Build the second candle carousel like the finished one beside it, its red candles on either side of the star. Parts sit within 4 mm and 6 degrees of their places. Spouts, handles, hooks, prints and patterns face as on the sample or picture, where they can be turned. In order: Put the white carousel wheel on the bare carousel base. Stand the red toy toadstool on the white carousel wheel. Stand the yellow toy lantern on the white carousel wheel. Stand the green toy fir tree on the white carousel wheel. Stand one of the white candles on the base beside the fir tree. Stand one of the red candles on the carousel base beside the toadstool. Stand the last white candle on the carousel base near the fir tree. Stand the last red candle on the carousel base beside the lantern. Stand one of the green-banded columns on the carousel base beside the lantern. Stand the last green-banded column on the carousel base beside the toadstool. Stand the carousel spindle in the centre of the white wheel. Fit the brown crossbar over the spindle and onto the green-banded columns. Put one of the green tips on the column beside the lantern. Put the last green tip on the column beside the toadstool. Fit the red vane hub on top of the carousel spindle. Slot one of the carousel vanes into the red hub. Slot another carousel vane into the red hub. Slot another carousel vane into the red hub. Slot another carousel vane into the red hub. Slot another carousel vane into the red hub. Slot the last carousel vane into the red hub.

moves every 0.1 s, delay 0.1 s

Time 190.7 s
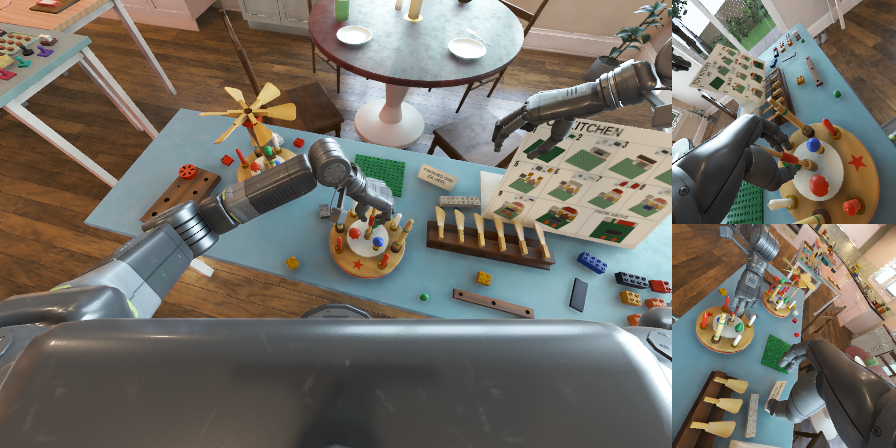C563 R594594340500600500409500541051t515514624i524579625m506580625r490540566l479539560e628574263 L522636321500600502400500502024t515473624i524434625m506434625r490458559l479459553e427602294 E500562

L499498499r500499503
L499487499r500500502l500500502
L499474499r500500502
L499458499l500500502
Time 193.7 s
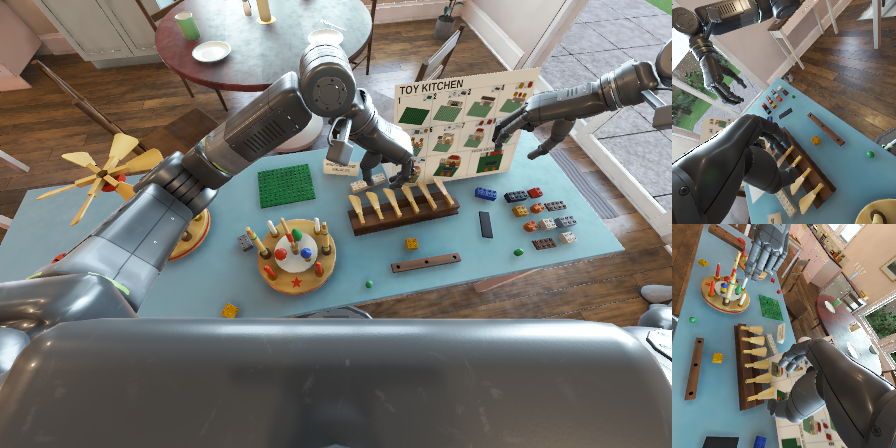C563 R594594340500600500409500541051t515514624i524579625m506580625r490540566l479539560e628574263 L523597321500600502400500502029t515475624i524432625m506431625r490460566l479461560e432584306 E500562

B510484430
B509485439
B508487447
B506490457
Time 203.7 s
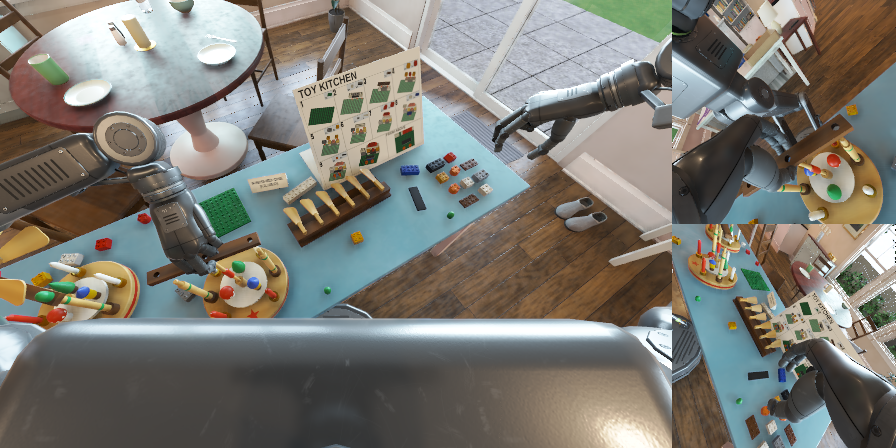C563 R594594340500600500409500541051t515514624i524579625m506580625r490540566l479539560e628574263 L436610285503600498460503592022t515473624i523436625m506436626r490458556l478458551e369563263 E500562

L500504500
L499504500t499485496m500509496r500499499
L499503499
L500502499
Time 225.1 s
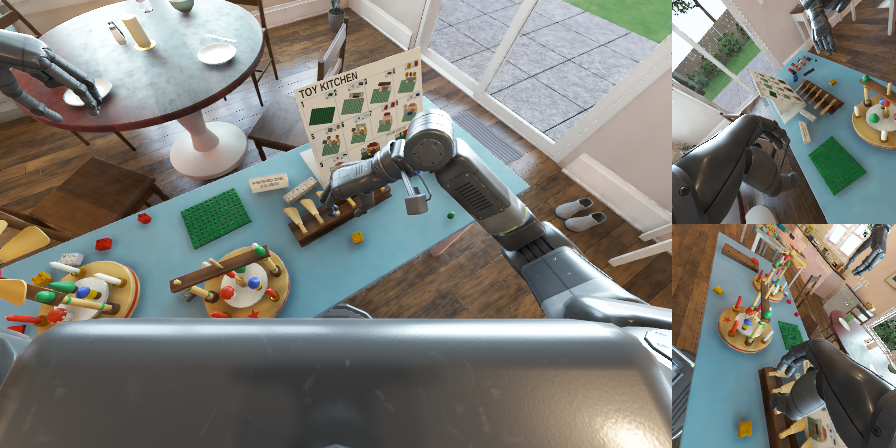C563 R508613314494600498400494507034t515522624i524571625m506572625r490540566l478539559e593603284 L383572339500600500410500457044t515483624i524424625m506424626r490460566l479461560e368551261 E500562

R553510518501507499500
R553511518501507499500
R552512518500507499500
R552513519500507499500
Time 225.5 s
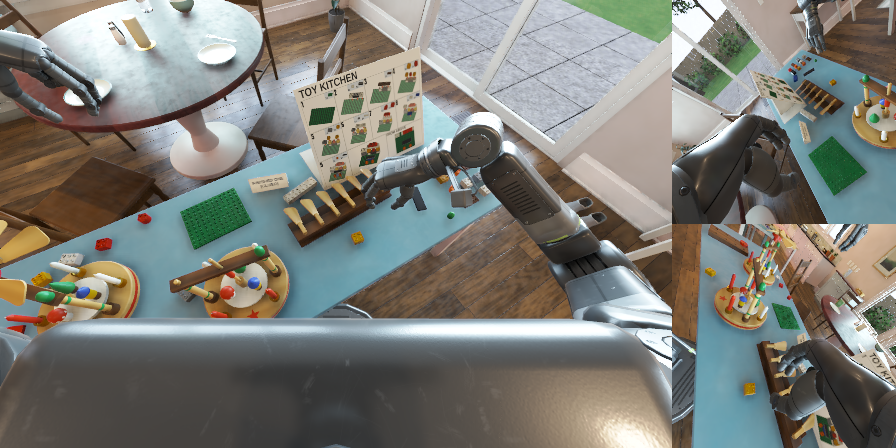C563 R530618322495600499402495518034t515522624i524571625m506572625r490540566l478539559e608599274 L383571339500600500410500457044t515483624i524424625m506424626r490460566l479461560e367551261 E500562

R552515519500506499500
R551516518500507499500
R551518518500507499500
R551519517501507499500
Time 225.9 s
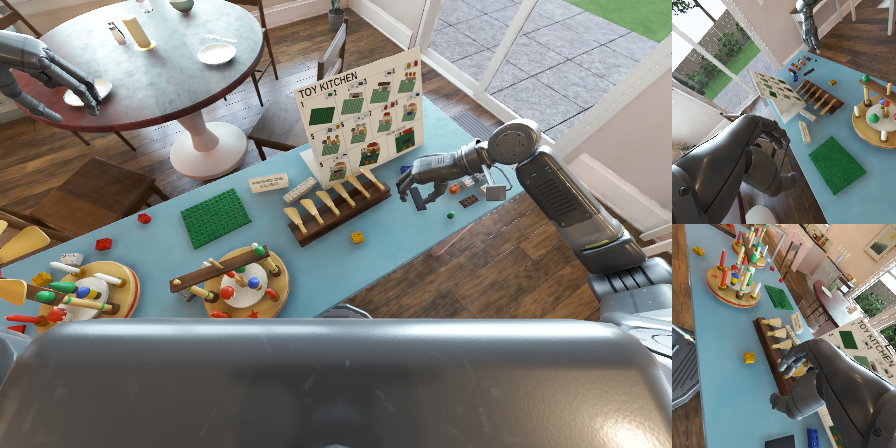C563 R551624330496600499404496527034t515522624i524571625m506572625r490540566l478539559e617594265 L383572339500600500410500457044t515483624i524424625m506424626r490460566l479461560e367551261 E500562

R550521517501507499500
R549523517500507498500
R547525517500507499500
R545529516500507499500
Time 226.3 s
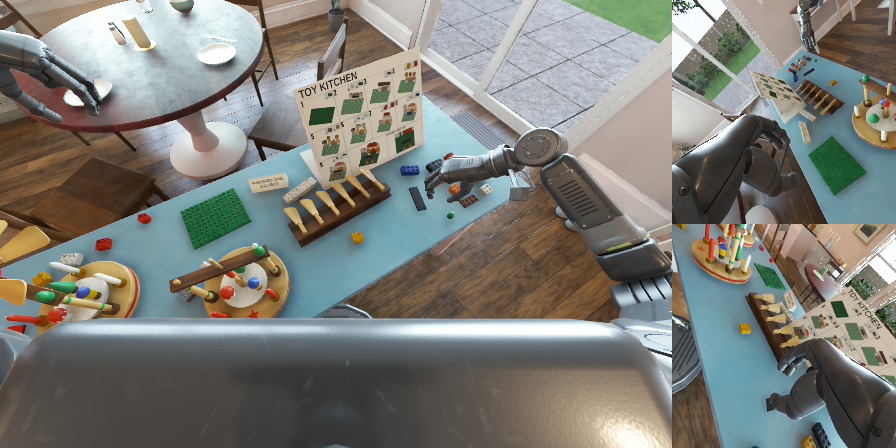C563 R572634338498600500407498537034t515522624i524571625m506572625r490540566l478539559e621592260 L383571339500600500410500457044t515483624i524424625m506424626r490460566l479461560e367551261 E500562

R543532515500506499500
R539536514500506498500
R535539513501507498500
R526541509501507499500
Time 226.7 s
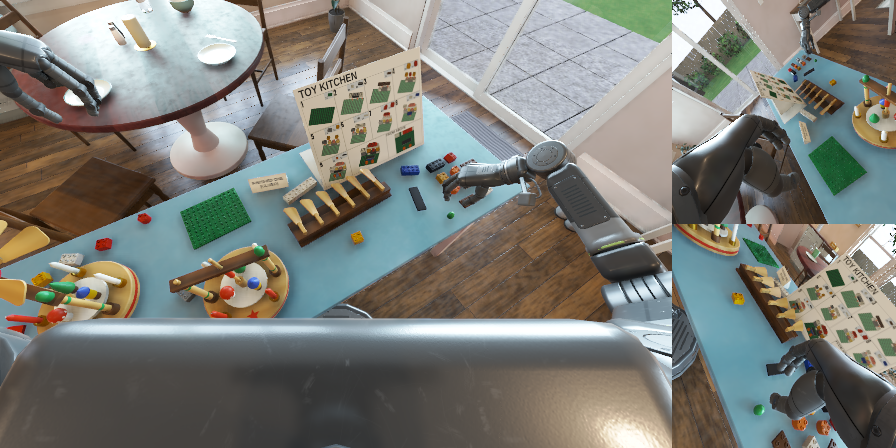C563 R589648344499600500411499545034t515522624i524571625m506572625r490540566l478539559e620594260 L383571339500600500410500457044t515483624i524424625m506424626r490460566l479461560e367551261 E500562

R517538506500506499500
R508531502
R503521501500502499500
R500512500
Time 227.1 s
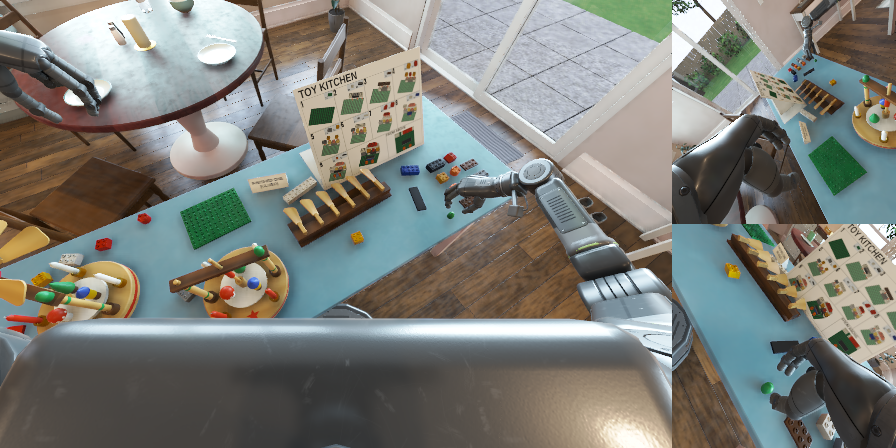C563 R595663346499600500414500551034t515522624i524571625m506572625r490540566l478539559e615598262 L383571339500600500410500457044t515483624i524424625m506424626r490460566l479461560e367551261 E500562

R500505500
R500501499
R501500499
hold
hold
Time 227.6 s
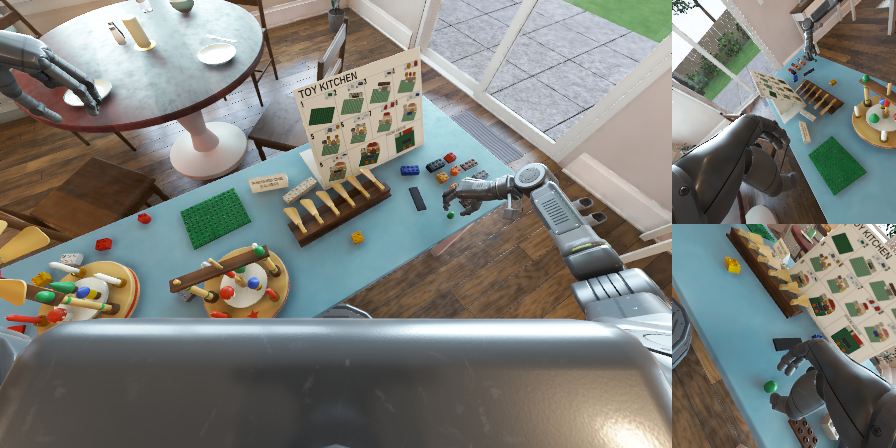C563 R595665346500600500415500552034t515522624i524571625m506572625r490540566l478539559e614600262 L383571339500600500410500457044t515483624i524424625m506424626r490460566l479461560e367551261 E500562

hold
hold
hold
R499500500
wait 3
R501503499
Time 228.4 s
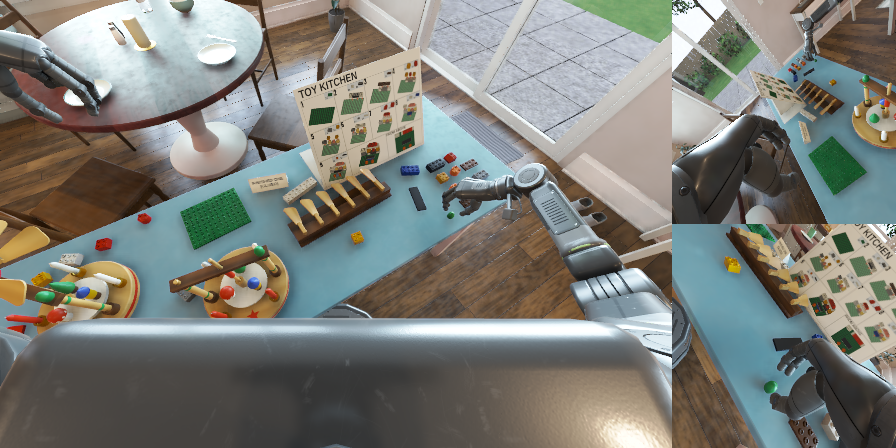C563 R595666347500600500415500552034t515522624i524571625m506572625r490540566l478539559e614600262 L383571339500600500410500457044t515483624i524424625m506424626r490460566l479461560e367551261 E500562

R501507499
R500514499
R500517499501500500500t500503500i500498500m500498500
R500513499t500505500i500496500m500495500
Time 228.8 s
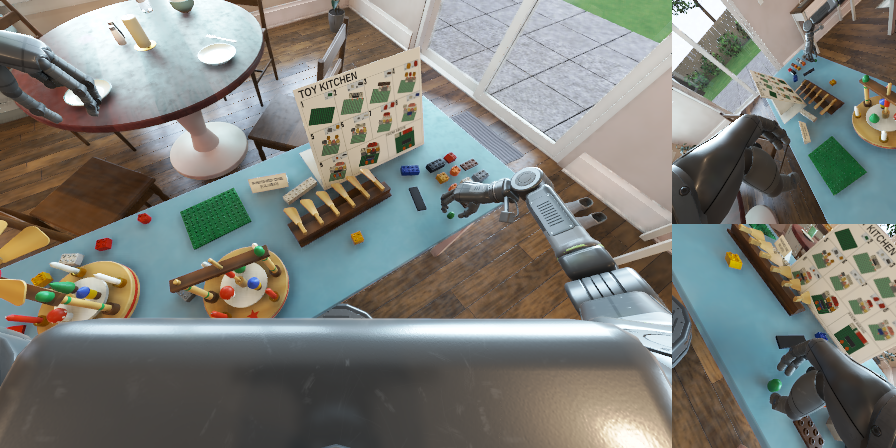C563 R595670346500600500415500552034t515522624i524571625m506572625r490540566l478539559e612601263 L383571339500600500410500457044t515483624i524424625m506424626r490460566l479461560e367551261 E500562

R501507500i500496500
Rt500504500i500496500m500495500
Rt500503500i500496500m500495500
R500499499t500503500i500496500m500495500
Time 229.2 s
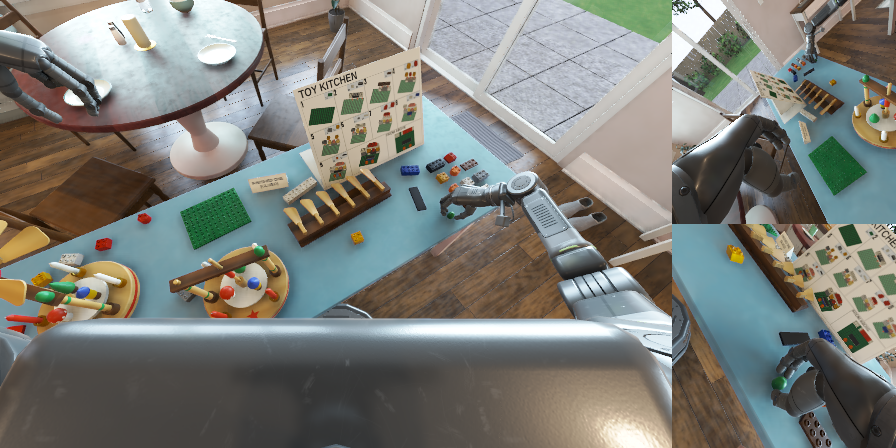C563 R595673347500600501415500552023t515528624i524566625m506566625r490540566l478539559e611602264 L383571339500600500410500457044t515483624i524424625m506424626r490460566l479461560e367551261 E500562

Rt500503500i500496500m500495500
Rt500504500i500496500m500495500
Ri500496500m500495500
Rt500499500i500496500m501500500
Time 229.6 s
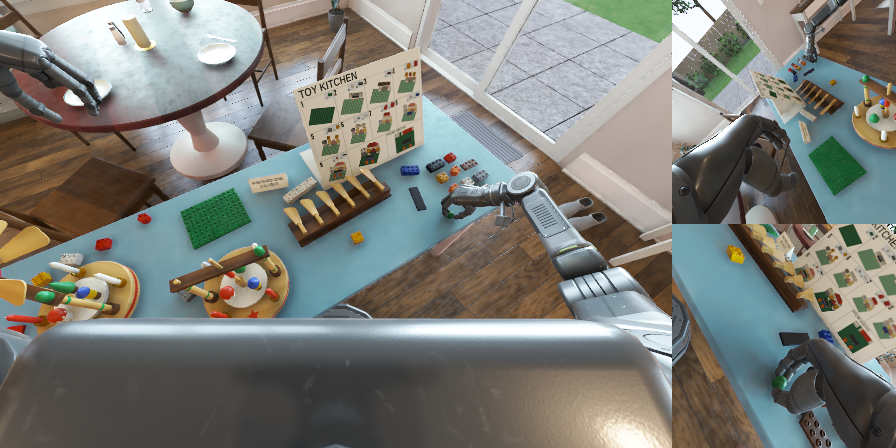C563 R595673347500600501415500552015t516531624i524561625m506560626r490540566l478539559e611602264 L383571339500600500410500457044t515483624i524424625m506424626r490460566l479461560e367551261 E500562

Ri500495500
R500498499t500505499i500499500m500497499
R500489499t501511498i499499499m499495498r500500498l501500498
R500477499t501509498i499500499r500500497
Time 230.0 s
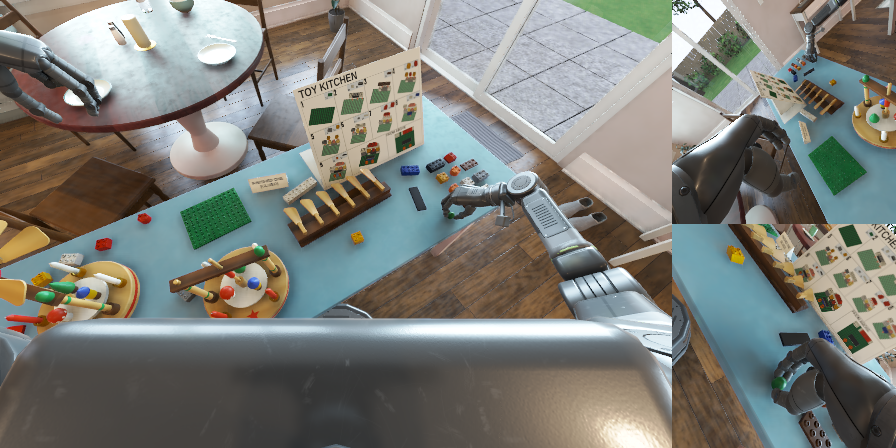C563 R595672346500600501415500552014t515530624i524559626m506559625r490540566l478539559e611602263 L383571339500600500410500457044t515483624i524424625m506424626r490460566l479461560e367551261 E500562

R499461500500499500500t500508498i499497498l501500497
R495452499500498500500r500500497
R492446498500498500500t500508498i500496499m500495498r500500497l500500498
R488446497500498500500t500509497r500500497l500500498
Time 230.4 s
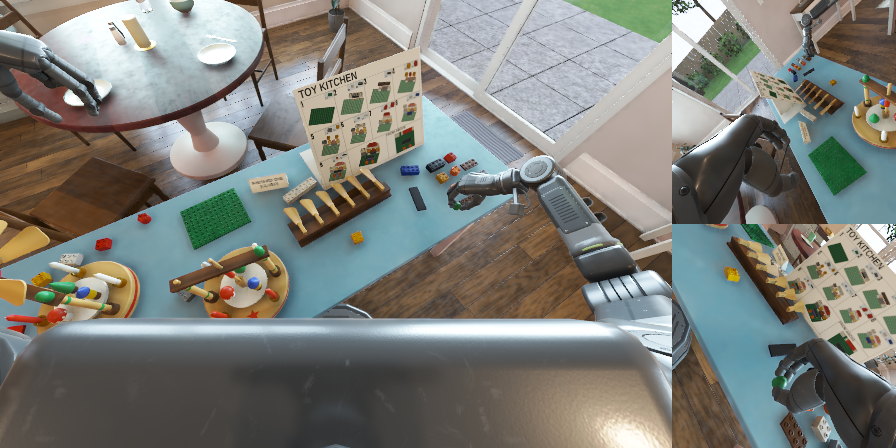C563 R594656346500600501414500551012t516532624i523560625m506559625r491540562l479539556e616598261 L383571339500600500410500457044t515483624i524424625m506424626r490460566l479461560e367551261 E500562

R485447497500498501500t500510497i499495499m500494498r500500497l500501498
R482448497499498501500t500509498i499496499m500495498l501501498
R478450497499498500500t500510497i499495498r499501498l500501498
R474451496500498500500t500509498i499496499r499501498l500501498
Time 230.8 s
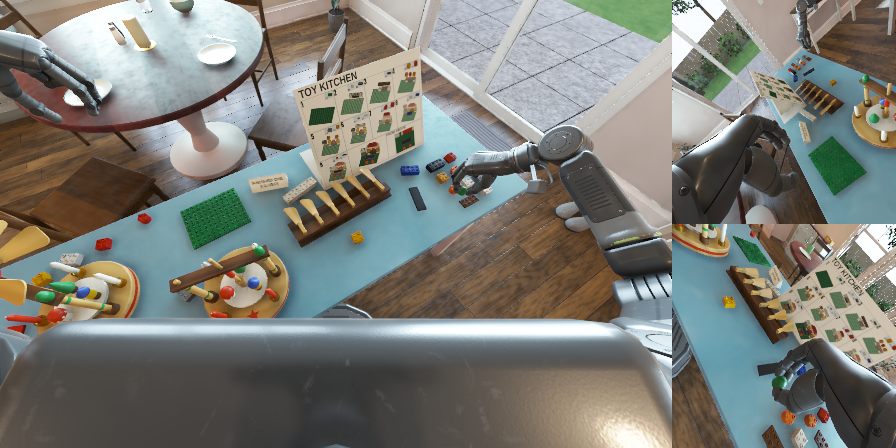C563 R587634345500600500412500548012t515532624i524560625m506559625r491540559l479540553e621591260 L383571339500600500410500457044t515483624i524424625m506424626r490460566l479461560e367551261 E500562

R472454495500498500500t500507498
R469455495500498501500i499497499r500501499l500501499
R466457495500498501500m500496498r500502499
R464460494500498501500t500508498
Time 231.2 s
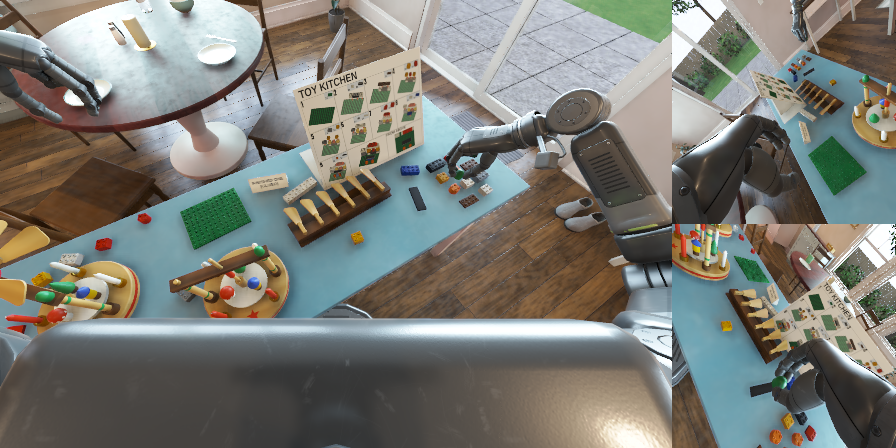C563 R574615343500600501411500546012t515532624i523559625m506559625r490541557l478541552e622587264 L383571339500600500410500457044t515483624i524424625m506424626r490460566l479461560e367551261 E500562

R462461494499497500500
R462465494
R465471495500498500500
R470477495
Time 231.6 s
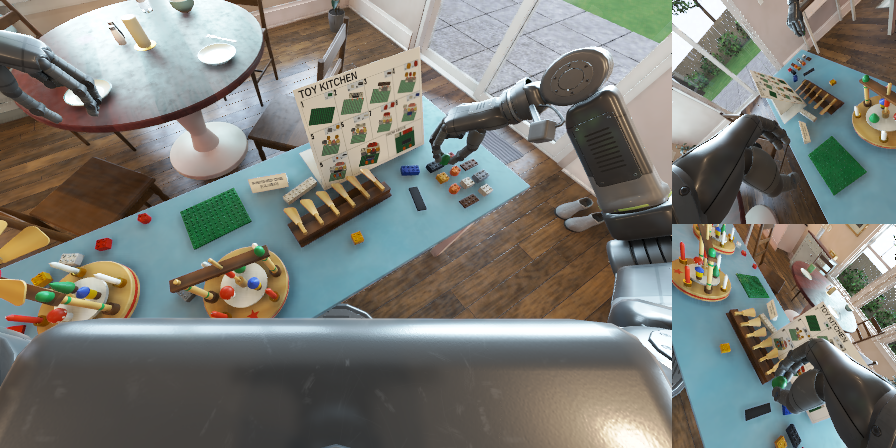C563 R559599341501600500410501543012t515532624i523560625m506559625r490543556l478542551e619585273 L383572339500600500410500457044t515483624i524424625m506424626r490460566l479461560e367551261 E500562

R480485496500499501500
R488491497
R495496498
hold
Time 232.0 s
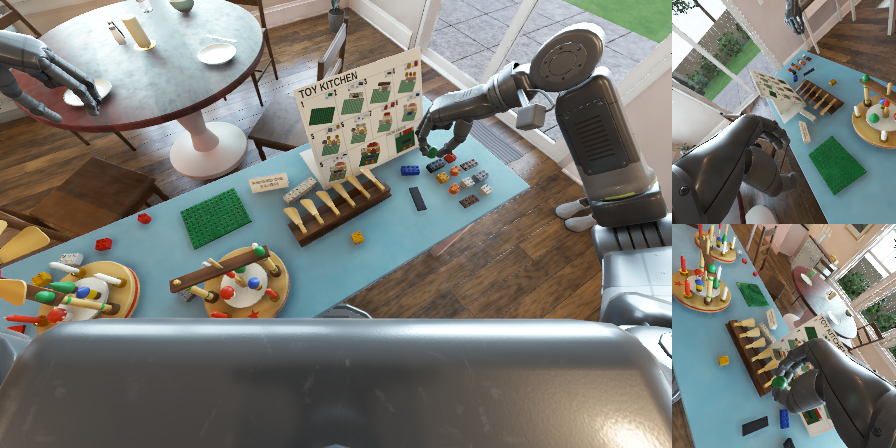C563 R550594340500600500409500542012t515532624i523560625m506559625r490543556l478542551e615584280 L383572339500600500410500457044t515483624i524424625m506424626r490460566l479461560e367551261 E500562

R501499499
hold
B500500501
B500501508
B499503520
B498506536
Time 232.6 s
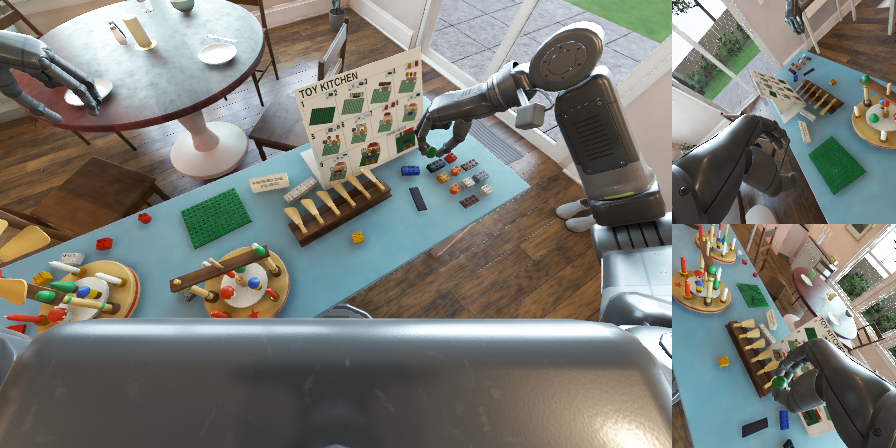C563 R550594340500600500409500542012t515532624i523560625m506559625r490543556l478542551e614584280 L383571339500600500410500457044t515483624i524424625m506424626r490460566l479461560e367551261 E500562

B498508549
L498499498500500500500 B497510560
B497510567
B496511573
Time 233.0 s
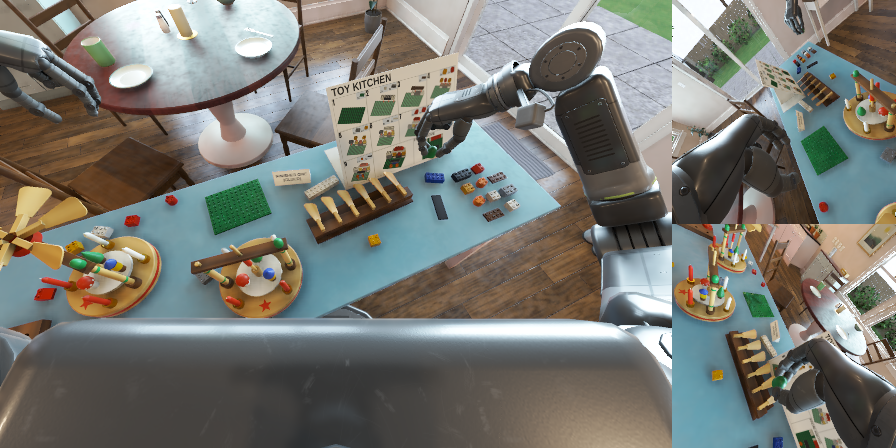C563 R550594339500600500409500542012t515532624i523560625m506559625r490543556l478542551e614584280 L382571339500600500410500457044t515483624i524424625m506424626r490460566l479461560e367551261 E500562

B496511576
L502498498 B496511573
B497511568
B497510561
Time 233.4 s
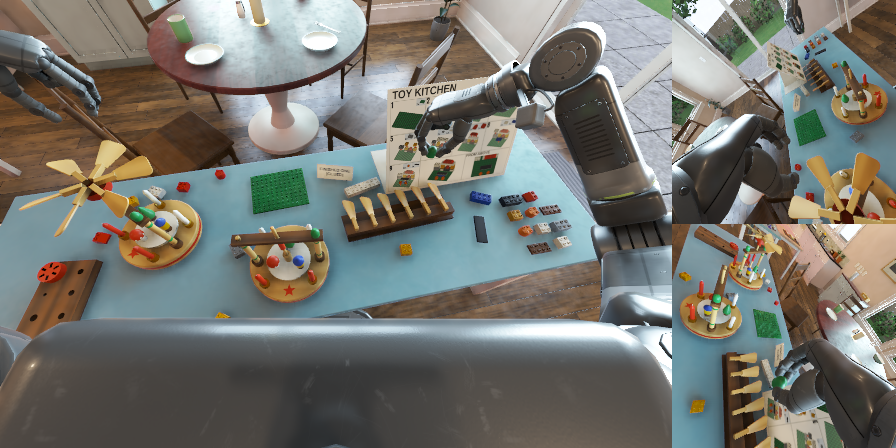C563 R550594339500600500409500542012t515532624i523560625m506559625r490543556l478542551e615584280 L383572339500600499410500457044t515483624i524424625m506424626r490460566l479461560e368551261 E500562

B498508549
B498505536
B499503523
hold
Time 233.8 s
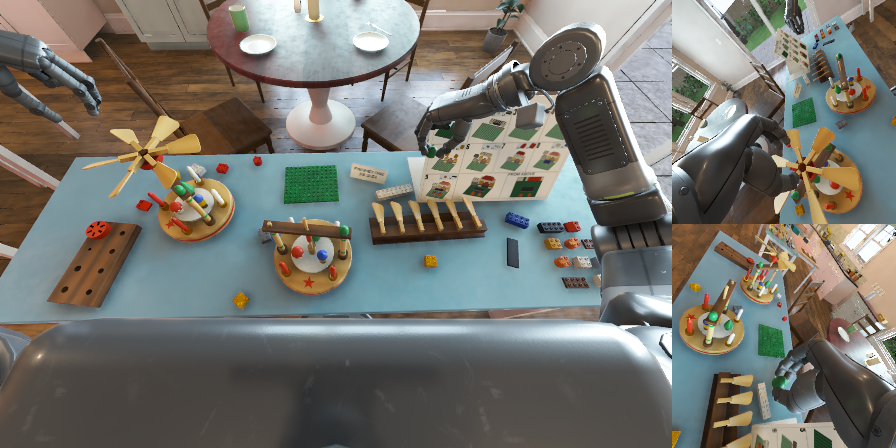C563 R550594340500600500409500542012t515532624i523560625m506559625r490543556l478542551e615584280 L383572339500600500410500457044t515483624i524424625m506424626r490460566l479461560e368551261 E500562

hold
hold
hold
hold
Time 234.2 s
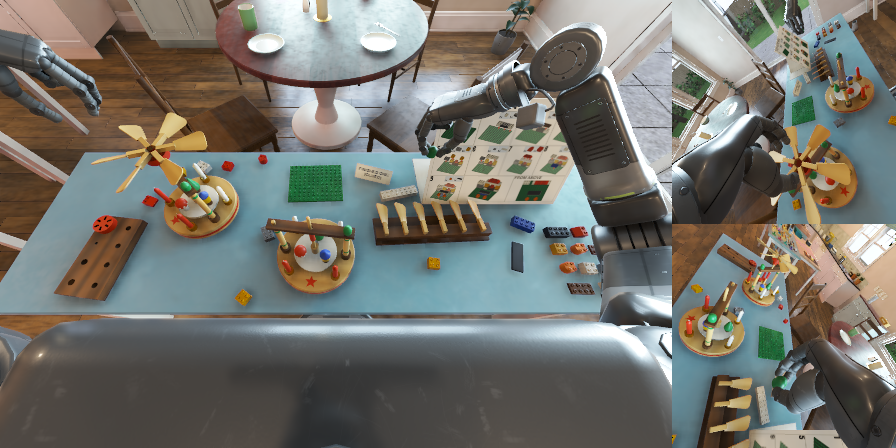C563 R550594340500600500409500542012t515532624i523560625m506559625r490543556l478542551e615584280 L383571339500600500410500457044t515483624i524424625m506424626r490460566l479461560e367551261 E500562

hold
hold
hold
R490499496
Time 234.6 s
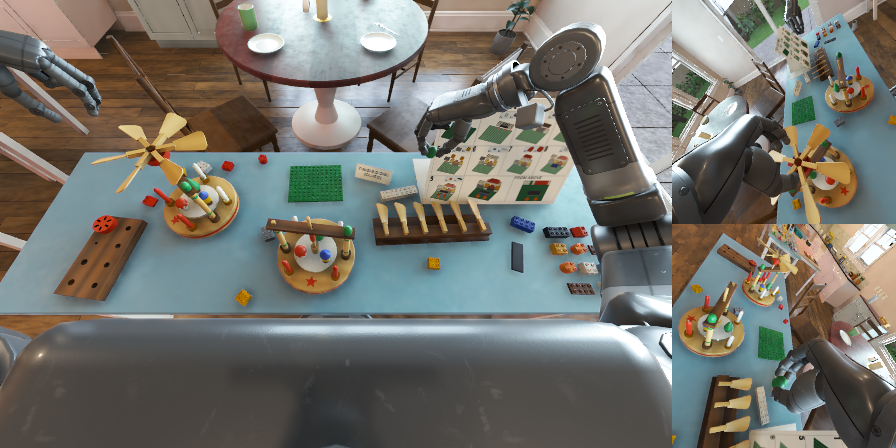C563 R550594340500600500409500542012t515532624i523560625m506559625r490543556l478542551e615584280 L383571339500600499410500457044t515483624i524424625m506424626r490460566l479461560e368551261 E500562

R478499492
R463498487500499500500
R454499485
R447499483500499500500
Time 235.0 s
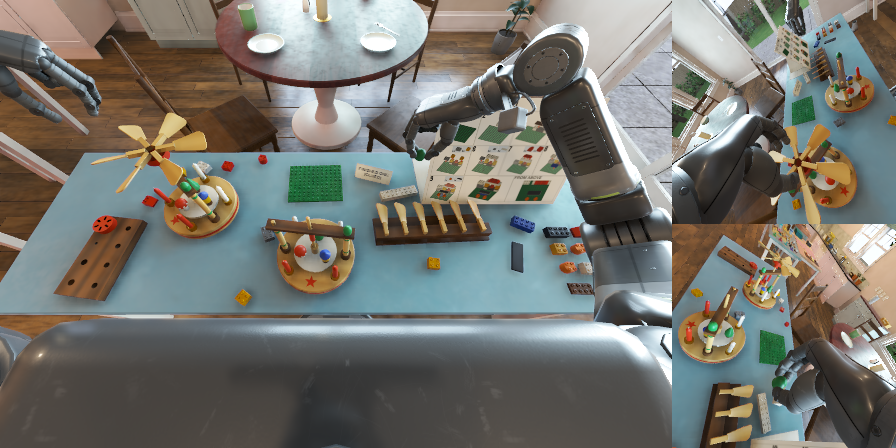C563 R542594337500600500409500542012t515532624i523560625m506559625r490543556l478542551e611585283 L383571339500600499410500457044t515483624i524424625m506424626r490460566l479461560e367551261 E500562

R446500483500499500500
R447501483
R448503482500499501500
R448504482500498501500
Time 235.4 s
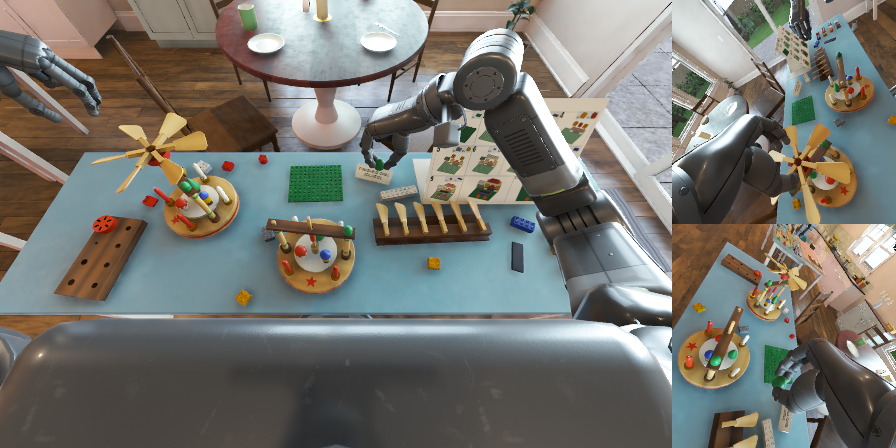C563 R519594330501600500409501540012t515532624i523560625m506559625r490543556l478542551e599588292 L383572339500600499410500457044t515483624i524424625m506424626r490460566l479461560e368551261 E500562

R448505482
R448506483
R448508483501499500500
R449511483
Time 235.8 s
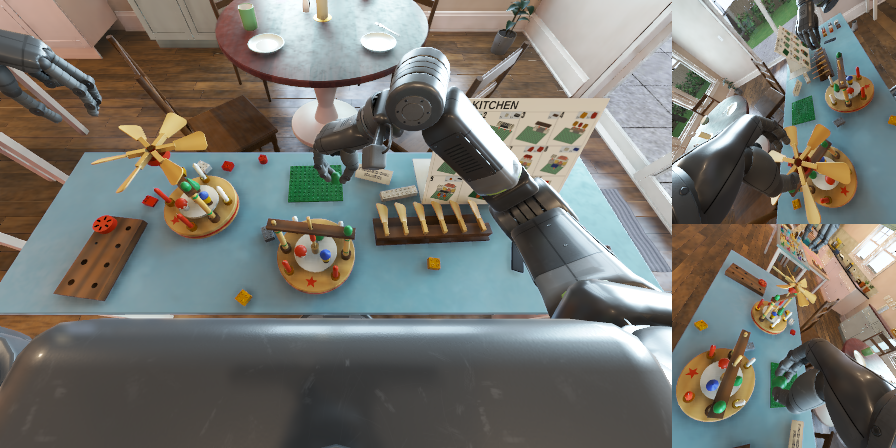C563 R497596323500600500408500539012t515532624i523560625m506559625r490543556l478542551e582591300 L383571339500600499410500457044t515483624i524424625m506424626r490460566l479461560e368551261 E500562

R449514483500499501500
R451519483500499501500t499509498
R456524485t499510497i500496499m500495498
R466529488500499501500t500511497i499495499m500494498
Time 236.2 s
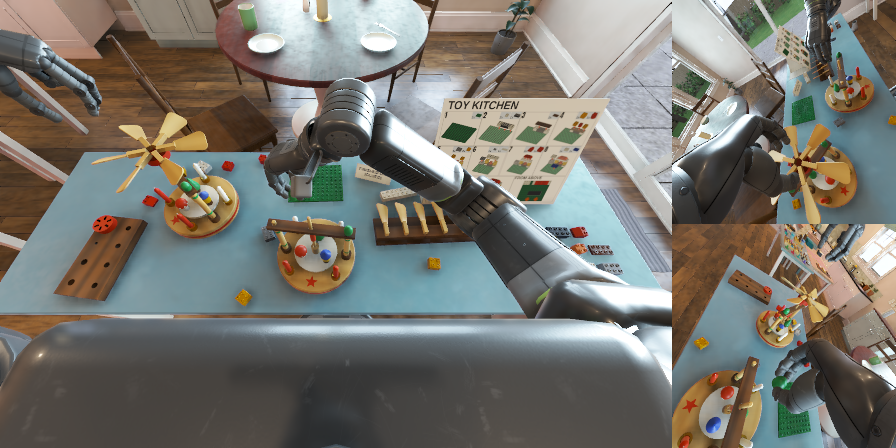C563 R475603316500600500407501537012t515532624i523560625m506559625r490543556l478542551e565594302 L383572339500600499410500457044t515483624i524424625m506424626r490460566l479461560e368551261 E500562

R476530491
R488526495i499495498l500500499
R496520497
R501512499
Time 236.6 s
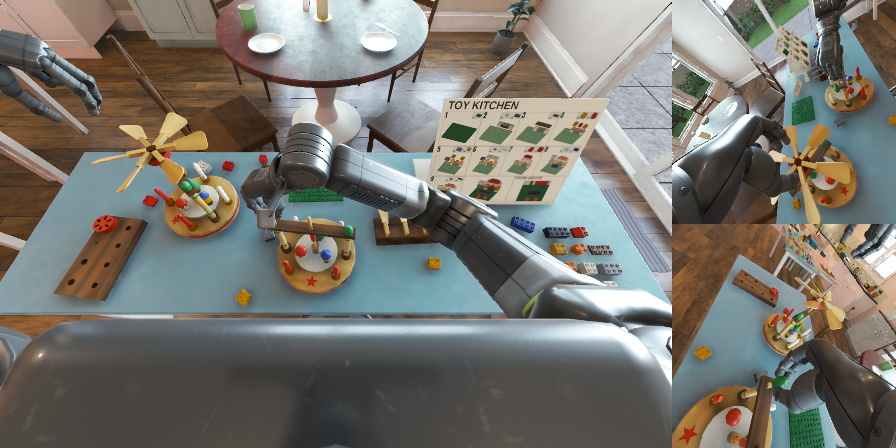C563 R464615312500600500407500536012t514532624i523559625m506559626r490543556l478542551e558599299 L383571339500600499410500457044t515483624i524424625m506424626r490460566l479461560e368551261 E500562

R502506499t501507498i500497499m500495498
hold
R501500499
Rl501500501
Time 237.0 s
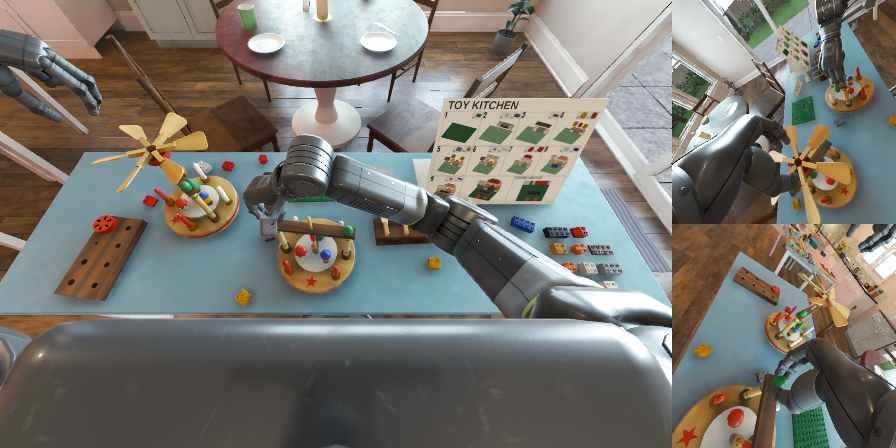C563 R464619312500600500407500536012t515532624i524559625m507559626r490543556l478542551e559601297 L383571339500600499410500457044t515483624i524424625m506424626r490460566l479461560e368551261 E500562

hold
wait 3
R502499499
hold
hold
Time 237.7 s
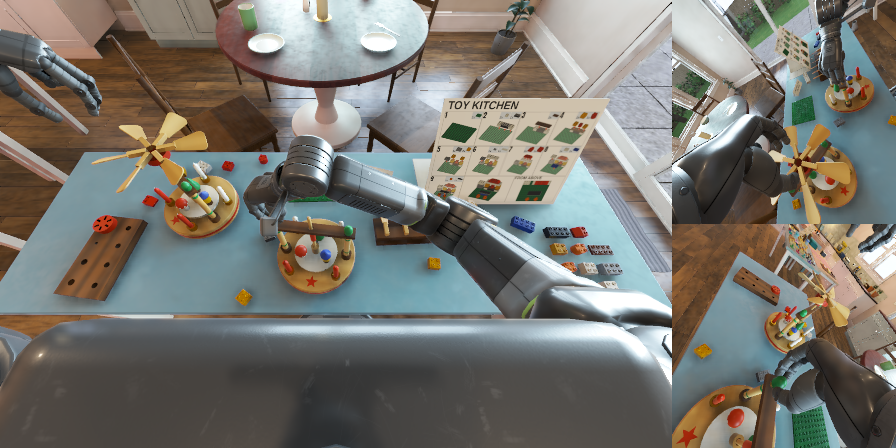C563 R464619312500600500407500536012t515532624i524559625m507559626r490543556l478542551e559601297 L383571339500600499410500457044t515483624i524424625m506424626r490460566l479461560e368551261 E500562

R501498499500499500500
hold
R501499500
hold
hold
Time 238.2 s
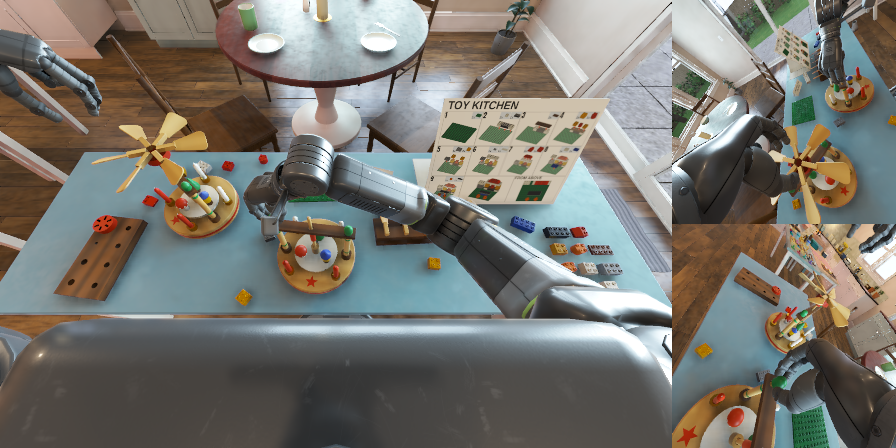C563 R464619312500600500407500536012t515532624i524559625m507559626r490543556l478542551e559601297 L383571339500600499410500457044t515483624i524424625m506424626r490460566l479461560e368551261 E500562

hold
R501500499502500503500t502511497i499496499m499494497
R500501500503500506500m499493497
R500502500i498495498
R501502499501500502500
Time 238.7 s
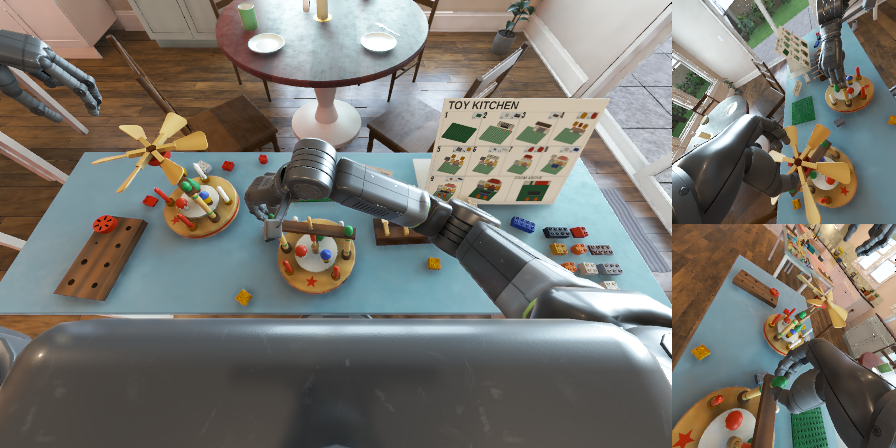C563 R464619312496600502407495536012t516532624i524559625m506559625r490543556l478542551e561602296 L383571339500600499410500457044t515483624i524424625m506424626r490460566l479461560e368551261 E500562

R501503499
R501504499
R501504500
R502503499
